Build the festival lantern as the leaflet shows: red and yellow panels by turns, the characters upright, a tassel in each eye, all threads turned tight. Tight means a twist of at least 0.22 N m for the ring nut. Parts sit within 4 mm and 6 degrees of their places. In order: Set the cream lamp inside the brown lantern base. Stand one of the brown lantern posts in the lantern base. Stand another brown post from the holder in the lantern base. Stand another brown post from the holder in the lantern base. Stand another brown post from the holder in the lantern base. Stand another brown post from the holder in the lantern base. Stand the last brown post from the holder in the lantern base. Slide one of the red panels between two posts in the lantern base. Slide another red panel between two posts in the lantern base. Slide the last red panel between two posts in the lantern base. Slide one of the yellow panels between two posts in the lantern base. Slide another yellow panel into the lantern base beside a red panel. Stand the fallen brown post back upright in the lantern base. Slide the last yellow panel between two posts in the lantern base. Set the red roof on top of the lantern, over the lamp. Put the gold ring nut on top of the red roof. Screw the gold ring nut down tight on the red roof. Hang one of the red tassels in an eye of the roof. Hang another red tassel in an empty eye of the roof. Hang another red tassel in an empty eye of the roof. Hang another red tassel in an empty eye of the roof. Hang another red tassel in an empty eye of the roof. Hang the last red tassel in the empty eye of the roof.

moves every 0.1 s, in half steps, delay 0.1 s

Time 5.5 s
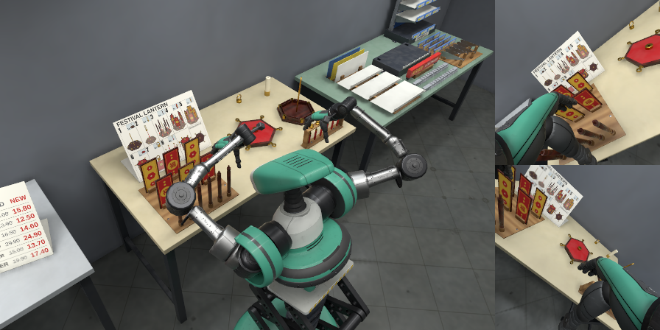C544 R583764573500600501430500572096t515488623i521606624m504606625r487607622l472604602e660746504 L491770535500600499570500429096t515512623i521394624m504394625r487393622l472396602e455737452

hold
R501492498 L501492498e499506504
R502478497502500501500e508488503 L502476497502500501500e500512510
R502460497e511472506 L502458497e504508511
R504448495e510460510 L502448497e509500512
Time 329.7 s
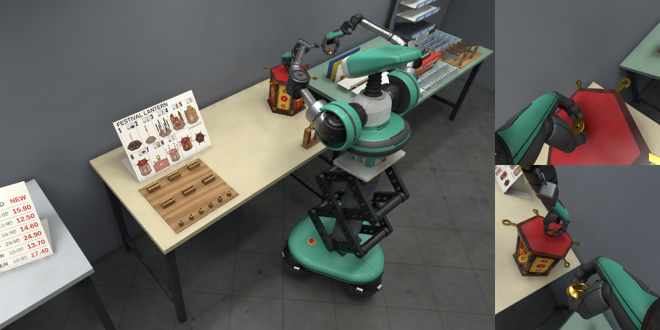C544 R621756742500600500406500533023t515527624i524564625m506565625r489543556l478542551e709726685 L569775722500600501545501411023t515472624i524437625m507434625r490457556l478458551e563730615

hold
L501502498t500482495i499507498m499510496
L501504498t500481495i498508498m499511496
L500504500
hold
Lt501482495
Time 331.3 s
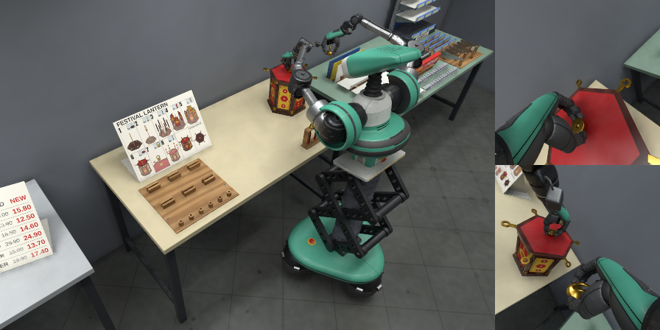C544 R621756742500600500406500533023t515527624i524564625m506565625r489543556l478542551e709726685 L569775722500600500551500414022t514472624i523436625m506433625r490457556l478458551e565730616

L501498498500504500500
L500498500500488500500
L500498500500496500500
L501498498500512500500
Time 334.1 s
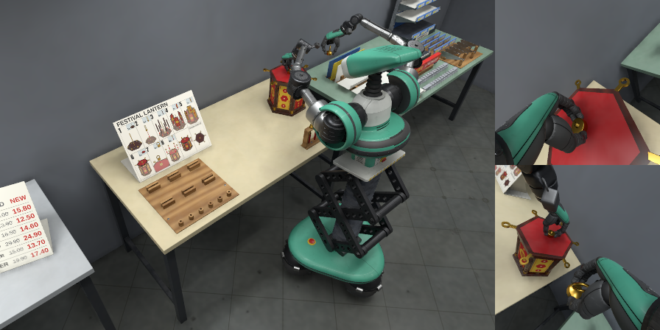C544 R621756742500600500406500533023t515527624i524564625m506565625r489543556l478542551e709726685 L569776722500600500548500412022t515472624i523437625m506433625r490457556l478458551e564730616

hold
hold
L500504500t501488497i500505499m500508497
Lt500496499i500502500m500503499
L501502498t500501500i500499500m500499500
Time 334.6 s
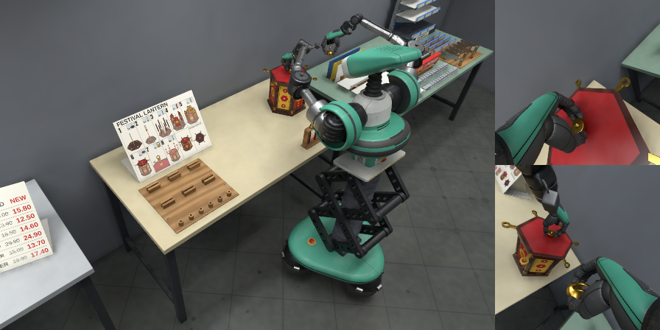C544 R621756742500600500406500533023t515527624i524565625m506565625r489543556l478542551e709726685 L569776722499600500548500412022t515472624i524437625m506433625r490457556l478458551e564731616

Lt500501500i499498500m500499500
Lt500502500i499498500m500499500
Lt500502500i500498500m500498500
Lt500506500i500493500m500495500r500501501l500501501
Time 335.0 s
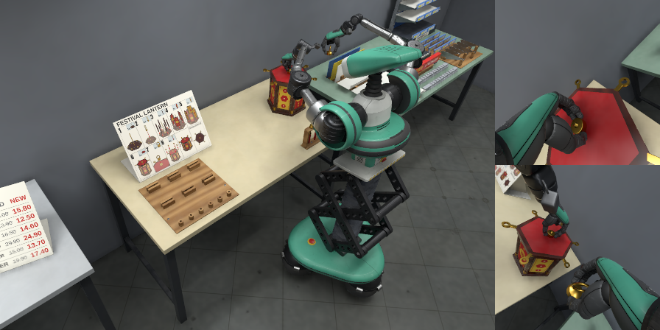C544 R621756742500600500406500533023t515527624i524565625m506565625r489543556l478542551e709726685 L570777722500600500548500412026t514474624i523435625m506431625r490457556l478458551e564731616

Lt501509500i501488500m500490500r500501502l500500503
Li501487500m500493500r500502506l500501504
Li500495500m500497500r500501504l501503504
Lt500501500r500501506l501502505
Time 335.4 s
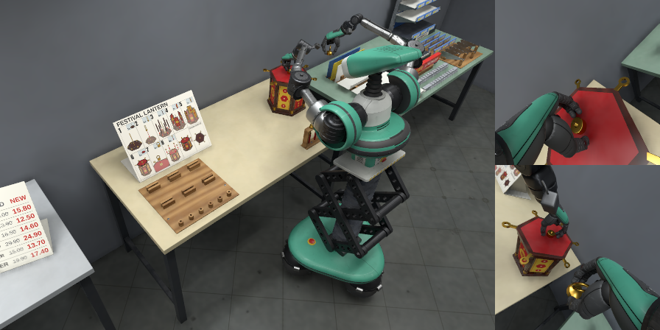C544 R621756742500600500406500533023t515527624i524565625m506565625r489543556l478542551e709726685 L569777722499600500548500412046t515482624i524422625m506422625r490459560l478459554e564731616

Li500502500r500501505
Lm500501500r500501503
Lr500500502l500500501
L500498500i500501500
hold
L500494500
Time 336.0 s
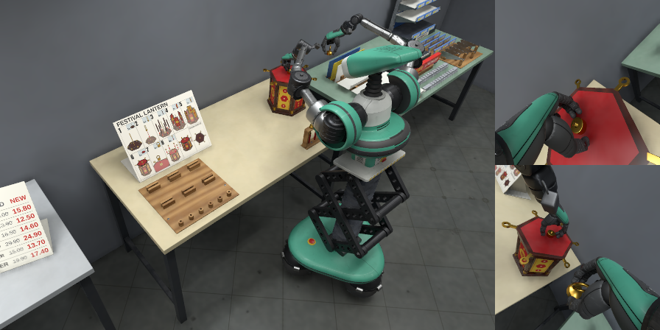C544 R621756742500600500406500533023t515527624i524565625m506565625r489543556l478542551e709726685 L569777722499600500548500412045t515483624i524423625m506423625r490460566l478461559e564731616

L501470498l501500501
L500446497503502500500
L499446489506508502500e472470481
L496462476509516505500e445472467
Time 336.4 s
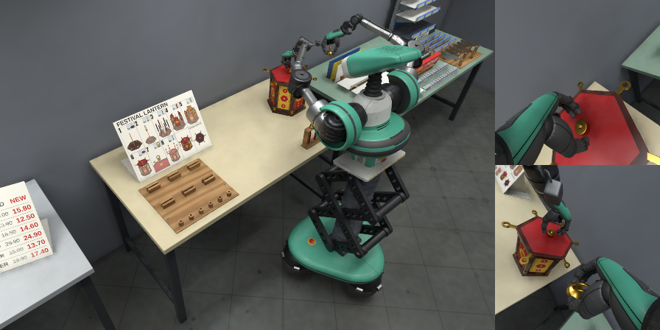C544 R621756742500600500406500533023t515527624i524565625m506565625r489543556l478542551e709726685 L569771722499600501548501412045t515483624i524424625m506423625r490459566l479461560e564729616

L493484467513524506500
R494498498 L493496461518528506500
R470502489500502500500 L494504459518528506500
R442504477500504500500 L494504459516528505500
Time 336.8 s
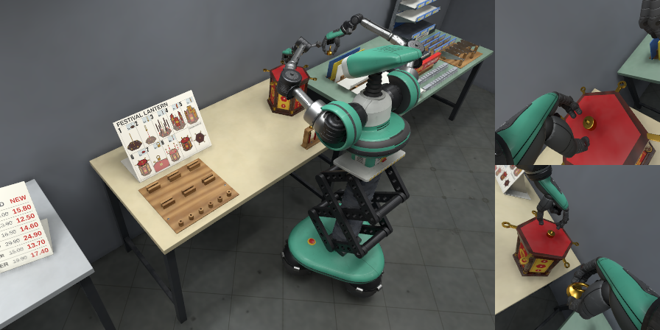C544 R621756742500600500406500533023t515527624i524565625m506565625r489543556l478542551e709726685 L568767716496599511533511406045t515483624i524424625m506423625r490459566l479461560e550725606

R418506468500506500500 L493506461518530504500
R406508464500506500500 L491504460519530502500
R400510462501506498500e439480513 L491504460519530502500
R400510462501506498500e433478511 L493504461517528501500
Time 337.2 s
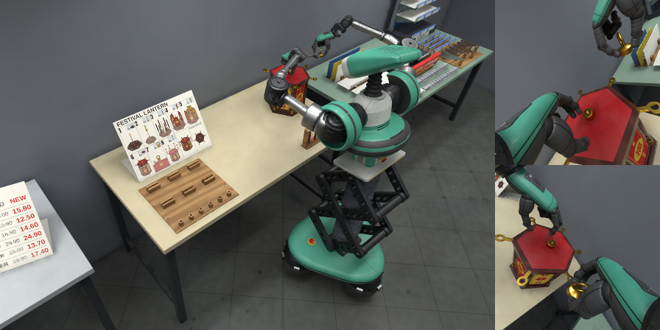C544 R605757736500600500407500536023t515527624i524565625m506565625r489543556l478542551e700724688 L567768709497597525512525404045t515483624i524424625m506423625r490459566l479461560e536728594

R402508463500508500500t501517495e430480508 L493506461518528499500e461516439
R403514465500508500500t502519494i499493498m500490496e428484504 L493506461518528499500
R403518465502506501500t502521493i498492498m499489496 L492504465516526500500
R408526465502506501500t502522493m499488495 L492504471514522498500
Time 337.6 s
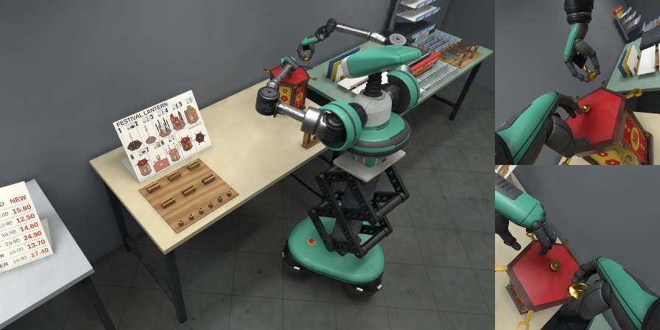C544 R584760729501600500409501541023t516527624i524565625m506566625r489543556l478542551e685720690 L565768701503593538493538408045t515483624i524424625m506423625r490459566l479461560e528732581

R429534474 L495500483508514499500
R454538484500504500500t501521493i499491497
R482526494
R497510498t500514496i499494499m500491497
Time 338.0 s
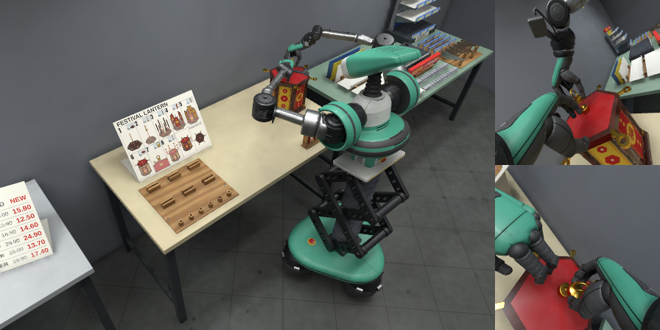C544 R568767723501600500410501544022t516528624i523565625m506566625r489543556l478542551e672720690 L564769697508590543483544412045t515483624i524424625m506423625r490459566l479461560e525734575

hold
hold
hold
hold
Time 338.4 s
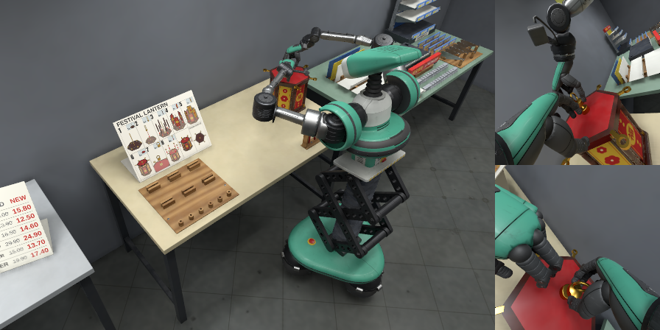C544 R567768723501600500410500544023t516528624i523565626m506566625r489543556l478542551e671721690 L564769697508590543483544412045t515483624i524424625m506423625r490459566l479461560e525734575

L500500500
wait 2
Lt504498501i500496500
R500498500 Lt529483498i501481499m500488503r500501505l500500501
Rt499513496 Lt549462486i502460492m500461500r498491534l499500514
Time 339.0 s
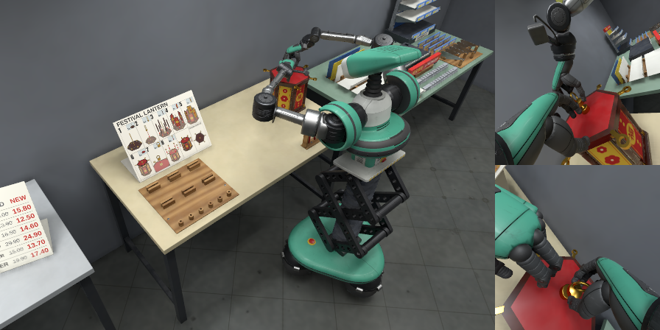C544 R567768723500600500410500544023t516528624i523565626m506566625r489543556l478542551e671721690 L564769697508590543483544412045t518481625i524421625m506423625r490460566l479461560e525734575

Lt547443468i503444476m499440488r494449553l492480539
L501500498t518436457i502455474m498443476r493406530l481437536
Lt490449463i501477482m499465478r495414499l478420508
L500500500t484473481i500492491r498453482l488442486
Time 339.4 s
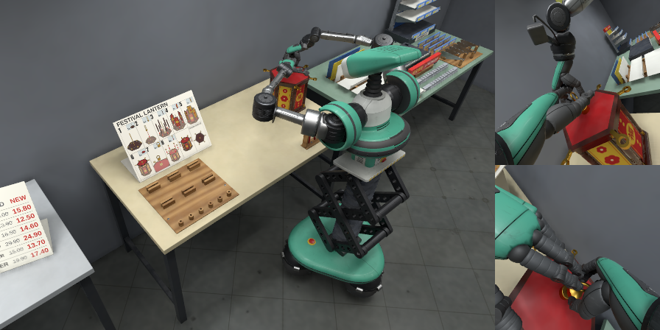C544 R567768723500600500410500544023t515527624i523565626m506566625r489543556l478542551e671721690 L564769697508590543483544412041t572414586i527361602m505356611r484388619l465419605e525734575

Lt492493496i499501501m500497497r500486490l498478485
Lt499507506i493522518m499522515r500506504l501497496
Lt494521512i490556530m499569520r502546516l502516510
Lt483534511i493581522m501598487r505587496l511558512
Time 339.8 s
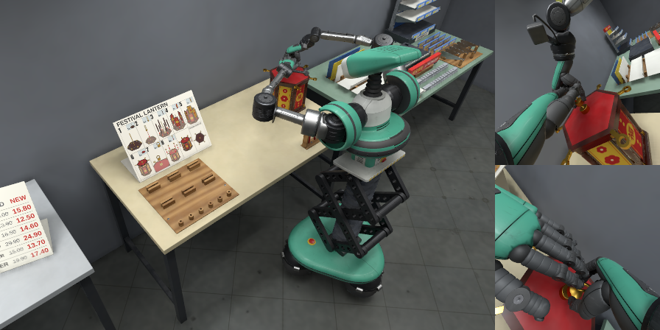C544 R567768723500600500410500544023t515527624i523565626m506566625r489543556l478542551e671721690 L564769697508590543483544412020t558403581i522372611m504364616r483368609l459382589e525734576

Lt471542500i498570506m502577457r507582457l517576481
Lt471537493i500539497m503535457r506545451l514556459
Lt482522493i500513497l510520466
Lt491510496i500503499m500502493r500501493
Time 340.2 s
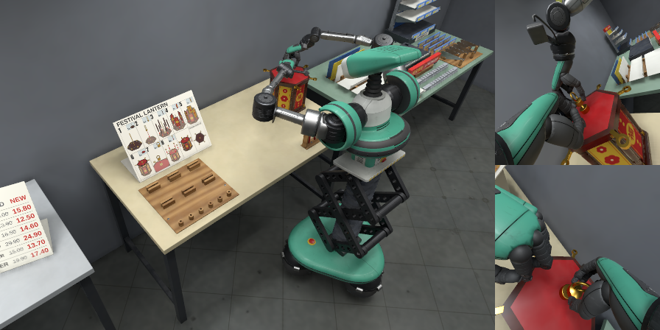C544 R567768723500600500410500544023t515527624i523565626m506566625r489543556l478542551e671721690 L564769697508590543483544412000t529450585i517450625m506456581r490460573l476461568e525734576

Lt496502497m500500495r500500495l501500495
R500498497 L503510512
R497500495 L507528533t499501499
R495502496 L509538537t499501499
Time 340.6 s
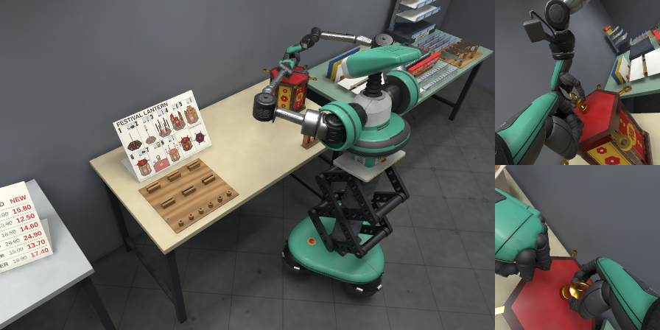C544 R567768723500600500410500544023t515527624i523565626m506566625r489543556l478542551e671721690 L565771699508590543483544412000t522455581i517452625m506456575r490460567l478461560e525734576

L504534521
R498500499 L501524506
L498514499
L500510497
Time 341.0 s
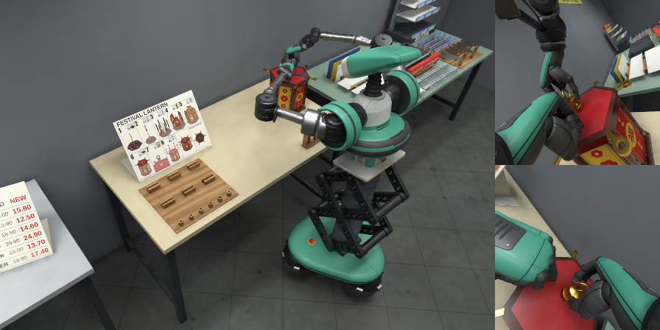C544 R566769723500600500410500544023t515527624i523565626m506566625r489543556l478542551e671721690 L565777703508590543483543412000t521456580i517452625m506456574r490460567l478461560e528738581

L501506498
L500504500
L500500500
Li500501500
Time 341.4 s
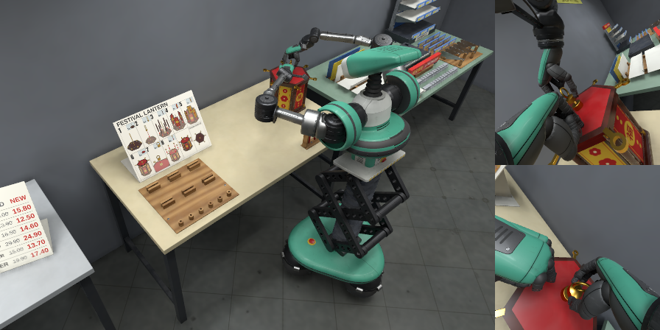C544 R566769722500600500410500544023t515527624i523565626m506566625r489543556l478542551e670721690 L565779703508590543483544412000t521456580i517452625m506456574r490460567l478461560e528739581

hold
hold
R500502500 L500506500
R500506500500502500500 L500510500i500499500
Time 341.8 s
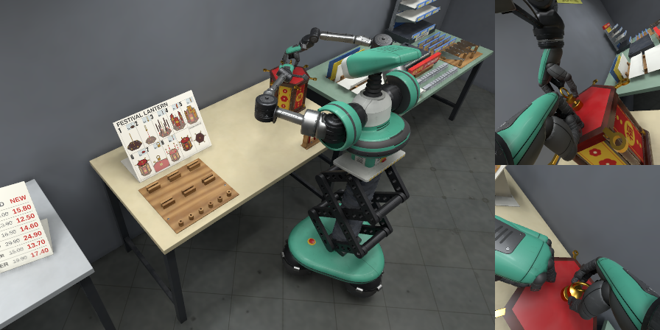C544 R566769722500600500410500544023t515527624i523565626m506566625r489543556l478542551e671721690 L565779703508590543483544412000t521456580i517453624m506456574r490460567l478461560e528739581

R497506500500508500500 L501510498
R496504502500514500500 L500510500498500499500i500498501
R500502503500518500500 Li500499500
R505500504500520500500e504486498 Li499498501
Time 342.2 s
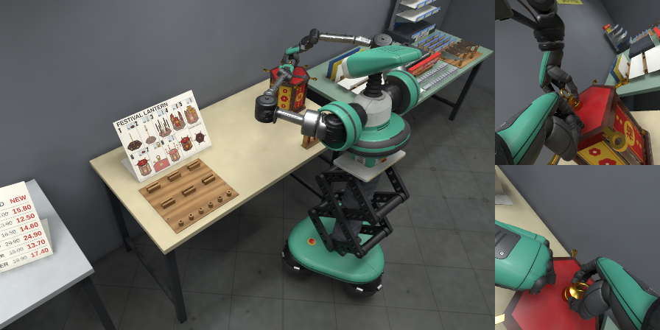C544 R566770722500600500414500551023t515527624i523564626m506565625r489543556l478542551e670721690 L565779703508590543483544412000t521456580i517453624m506456574r490460567l478461560e528740581

R504502501500520500500t501515496i500495498
R504502498500518500500 Li499497501
R502502497500518500500
R498500496500520500500i499494498m500490496 Li500499500
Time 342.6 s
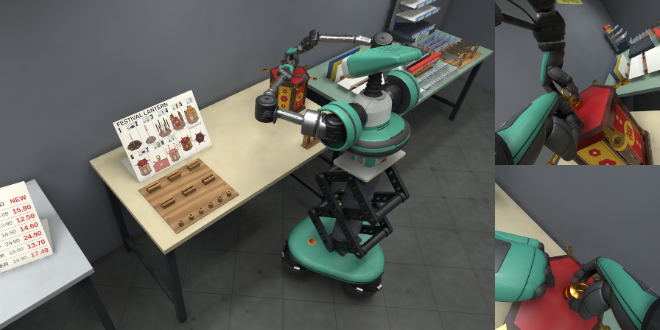C544 R567770722500600500422500562023t515527624i524565625m506566625r489543556l478542551e670719689 L565779703508590543483544412000t521456580i517451625m506456574r490460567l478461560e528739581

R495500496500520500500t501517495i499492498m500488495
R496502499500518500500t501519495i498491498m500487495
R496502502500518500500t501520494 L500510500i499497501
R499500504500520497500m500487495e485488493
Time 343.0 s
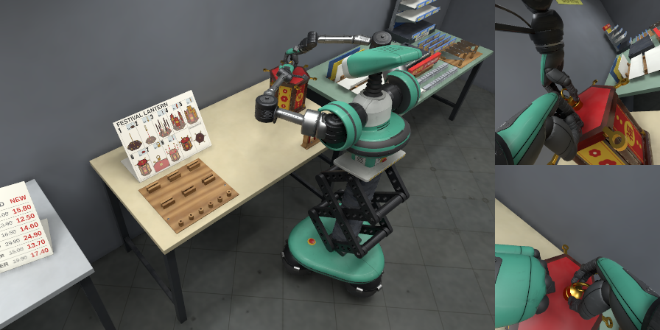C544 R566770722499600500431499573022t515527624i524564625m506566625r489543556l478542551e668717689 L565779703508590543483544412000t521456580i517451625m506456574r490460567l478461560e528739581

R500500503500526497500
R503504500498534499500t502518495i499494498m499489495 Li500499500
R501506498500538500500t503520494i499493498m499488495 Li500502500
R501506498500536500500t503517495i499494498m499489495
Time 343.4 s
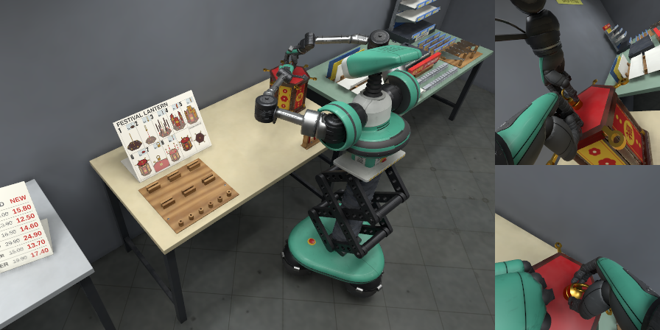C544 R566770722500600500448500585022t514527624i524564625m506566625r489543556l478542551e665715688 L565779703508590543483544412000t521456580i517450625m506456574r490460567l478461560e527740581

R501506498498522499500t503519494i499493498m500488495 Li500502499
R501506498500508497500 Li500502499
Rt502520494i499492498m500487495
Li500501500
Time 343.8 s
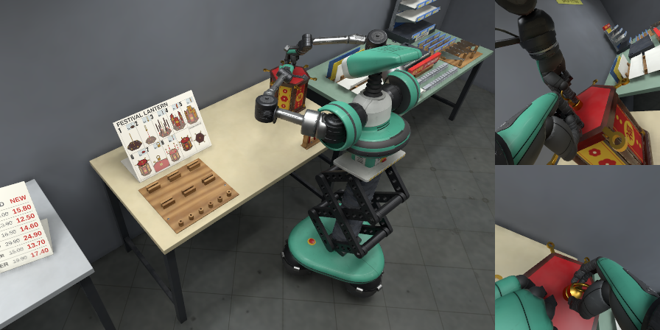C544 R566770722499600501460499592022t515528624i524564625m506566625r489543556l478542551e662714686 L565779703508590543483544412000t521456580i517453624m506456574r490460567l478461560e528740581

R500506500498500499500t502516495i499494498m500490496
R500504500t501505499i499498500m500497499 L500510500i500499500
R500502500t500499500i500501500m500501500e500494497 L500512500
R500500500t500499500i500501500m500501500
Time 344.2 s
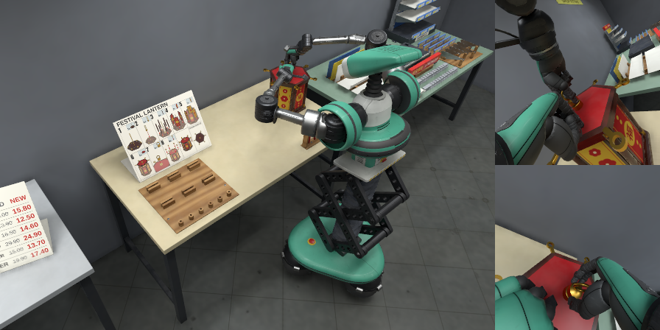C544 R566770722500600501460499592024t515527624i524565625m506567625r489543556l478542551e661714686 L566779703508590544483544412000t521456580i517452625m506456574r490460567l478461560e528740581

R500500500t500498500i500502500m500501500 Li500498501
R500494500t500498500i500502500m500502500 Li499498501
R499488502497500500500t500495500i500507500m500505500r500499501l500499501 Li499500500
R497480508487500494500t500492501i499511500m500509500r500500503l500500503 Li500503499
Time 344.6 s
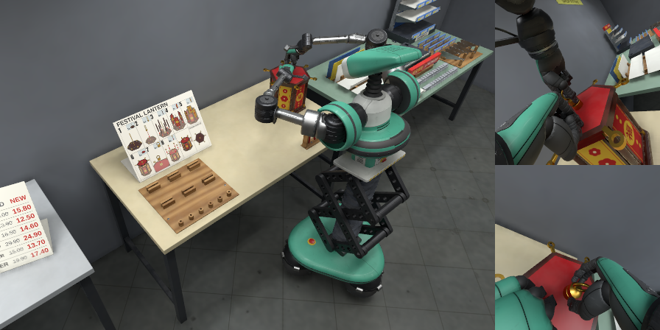C544 R567770722500600500460500592028t515525624i524567626m506569625r489543556l478542551e661713686 L565779703508590544483544412000t521456580i517450625m506456574r490460567l478461560e527740581

R493476515474500487500i499509500m500508500r500498506l500499503 Li501504499
R491480518467500484500t500496500i500504500m500504500r500499503l501498506 L499512502
R490486515468498485500r501497504 Li501504499
R495494509481498492500m500499500r501498503l500500503 Li500503499
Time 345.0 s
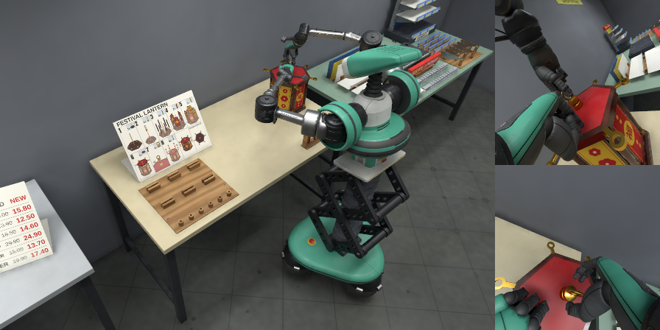C544 R566765724509598481461521590045t514517624i524577626m506578625r490541561l478539556e655715685 L565779703508590544483544412000t521456580i517452625m506456574r490460567l478461560e528740581

Rr500499503l500500502
R500498503
Rr500500502
Rr500501501
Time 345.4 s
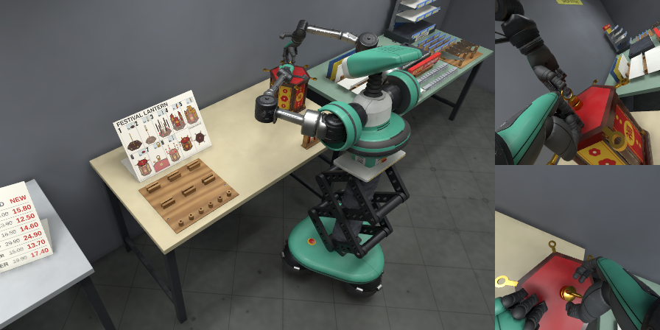C544 R566765724511596476461526588045t515517624i524577626m506577625r490539565l478539559e650717683 L566779703508590544483544412000t521456580i517452625m506456574r490460567l478461560e528740581

Rr500501501
R496500502
R480500510 Li500503499
R464502517
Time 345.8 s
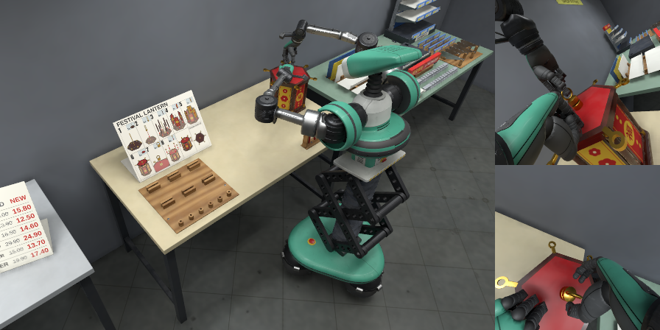C544 R565764725510597476461526588045t515517624i524577626m506577625r490540566l478539559e650717683 L565779703508590544483544412000t521456580i517452625m506456574r490460567l478461560e528740581

R462502529
R473502540
R500502546t502505500
R522502543 Li501504499
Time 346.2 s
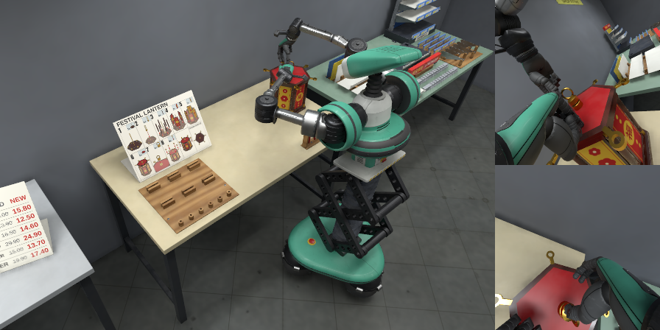C544 R559765730511596475461527588049t516513624i524577626m506577625r490540566l478539559e637721677 L565779703508590544483545412000t521456580i517451625m506456574r490460567l478461560e528740581

R542500528t499506500
R548502504t497504500e577474545
R542502479t495503500e582466539 Li500505498
R527502460t495499500e563476527
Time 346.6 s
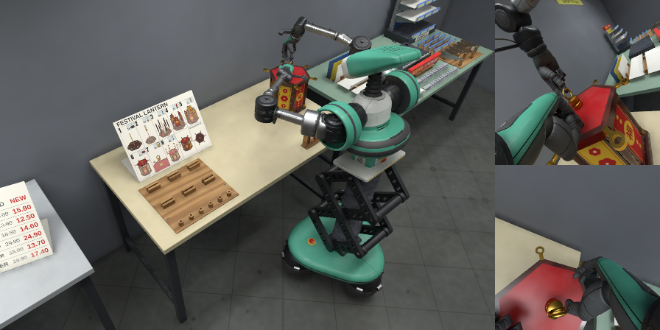C544 R566765734511597476461526588041t518521624i524577626m506577625r490540566l478539559e643720681 L565779703509590544483545412000t521456580i517452625m506456574r490460567l478461560e527740581

R500502454498500499500t496496500e528488509
R477502461t497493500e489496494 Li501505498
R458500479t500492501
R450500502t503492501
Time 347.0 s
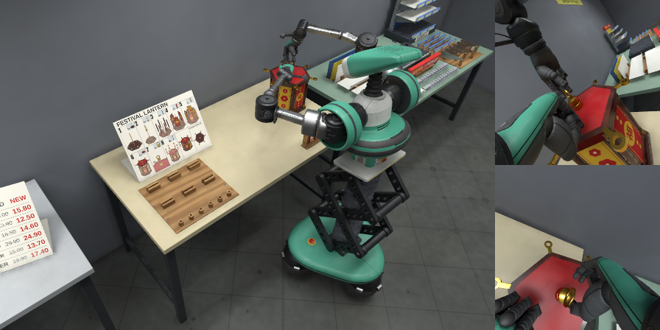C544 R566765727511596476462527588041t510521624i524577626m506577625r490540566l478539559e649717683 L566779703508590544483545412000t521456580i517453624m506456574r490460567l478461560e528740581

R459498523t506495501
R473498540t509501500 Li500504499
R503500545t507506500
R527502539t503508500
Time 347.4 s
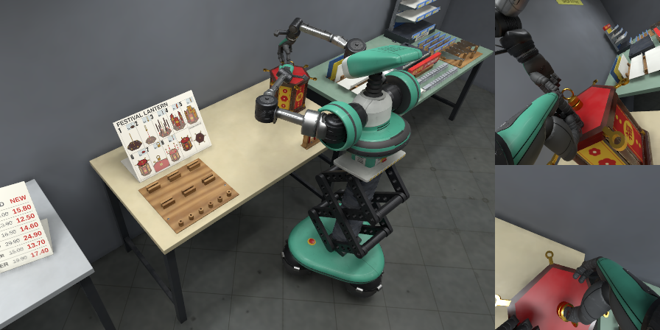C544 R559765730511596475461527588053t515509625i524577626m506577625r490540566l478539559e635721676 L565779703508590544483545412000t521456580i517451625m506456574r490460567l478461560e528740581

R544502522t499508500 Li501506498
R547502499t496507499 Li501507498
R538502474t494504499
R519502459t492501499e557476522
